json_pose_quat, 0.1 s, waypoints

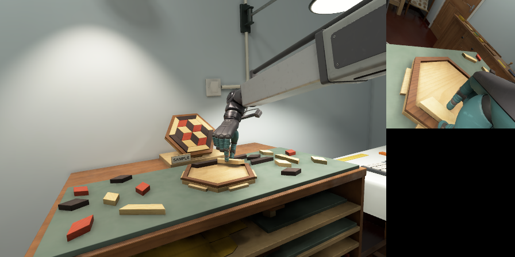R 712 -156 882, -2 5 -100, -31 95 5, 5, tips 15 30 122, 15 66 122, 7 33 71, -8 29 65, -17 31 57. Base. Camera 223 323 1077, 82 -56 -13, -57 -82 -6
{"arm": {"position": [0.712, -0.156, 0.882], "rotation": [0.006, 0.156, -0.987, -0.025], "gripper": 0.005, "thumb": [0.015, 0.030, 0.122], "index": [0.015, 0.066, 0.122], "middle": [0.007, 0.033, 0.071], "ring": [-0.008, 0.029, 0.065], "little": [-0.017, 0.031, 0.057]}, "base": [0.000, 0.000, 0.000]}

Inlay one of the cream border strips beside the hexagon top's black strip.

{"arm": {"position": [0.705, -0.170, 0.894], "gripper": 0.020, "thumb": [0.015, 0.019, 0.122], "index": [0.015, 0.077, 0.123], "middle": [0.007, 0.034, 0.076], "ring": [-0.008, 0.029, 0.068], "little": [-0.017, 0.030, 0.063]}, "base": [0.001, 0.000, 0.000]}
